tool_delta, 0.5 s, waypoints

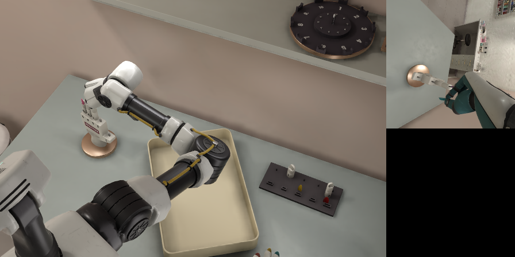R -281 1231 1116, -1 75 66, -92 24 -29, 0, tips 15 39 124, 17 50 125, 6 45 65, -10 41 58, -22 41 52. Base. Camera 2290, -1 78 63, 100 1 0

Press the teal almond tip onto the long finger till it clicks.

R476536479448492471500t501508497i501493498m500500500r500499501l500500500 B500500500
